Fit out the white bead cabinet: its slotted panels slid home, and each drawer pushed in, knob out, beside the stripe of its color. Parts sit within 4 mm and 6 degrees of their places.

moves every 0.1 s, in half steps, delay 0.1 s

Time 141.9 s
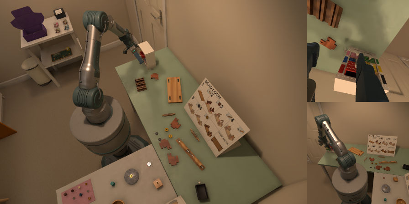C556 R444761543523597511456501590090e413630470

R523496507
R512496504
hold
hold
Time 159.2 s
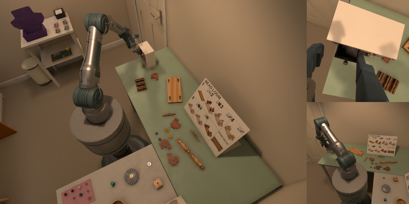C556 R446760554532594514542499409087e410635474

R462498473
R445498472499500502500
R439500485
R452504513498498504500
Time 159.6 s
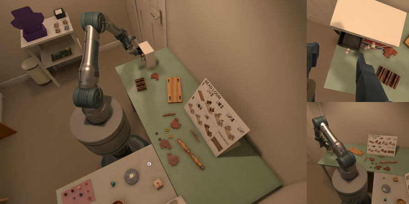C556 R438760550531594514542499409090e407632473

R470508537
R498506541
R518502531
R534498521
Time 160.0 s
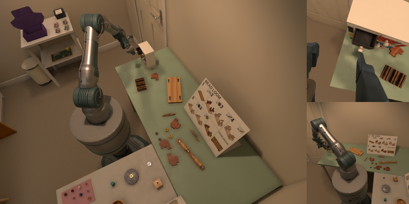C556 R434761557530594513543499410090e404636476

R541498517
R537496516
R528496511
R513496504
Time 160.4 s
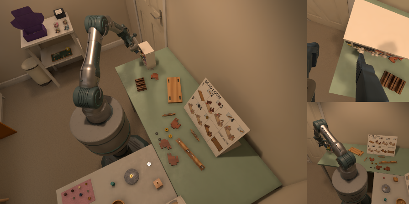C556 R441762561530595513543499410090e408640478

hold
hold
R479490488503500495500
R457482475506500487500
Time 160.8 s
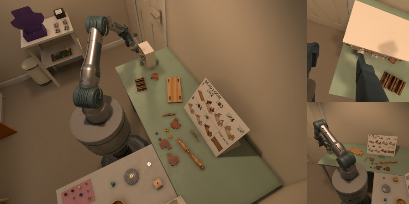C556 R441762561530594513543499410090e409641478

R440476467510500480500
R440474467511502477500
R442474468511502472500
R442474468513500468500
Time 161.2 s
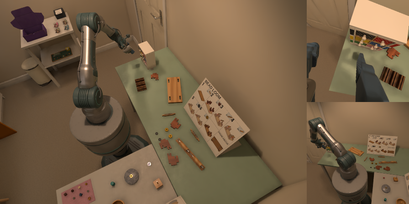C556 R430757556543588519542499409090e400634475

R441470470516500466500
R444470473517500468500
R463478485512500479500
R486490493
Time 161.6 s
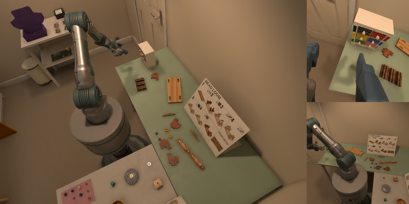C556 R419752550561574528542500409090e387630472

R501496498501500498500
hold
hold
hold
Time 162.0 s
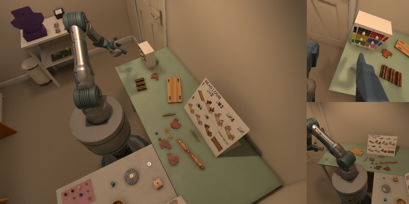C556 R418752550562573529542500409090e384629471

hold
hold
hold
hold
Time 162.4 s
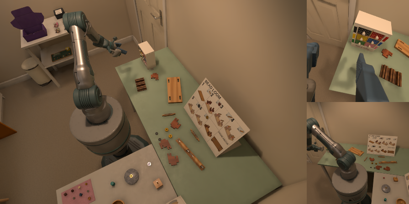C556 R418752550562573529542500409090e384629471

hold
hold
hold
hold
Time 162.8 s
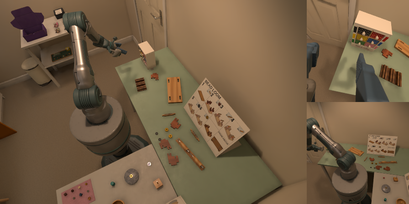C556 R418752550562573529542500409090e384629471

done
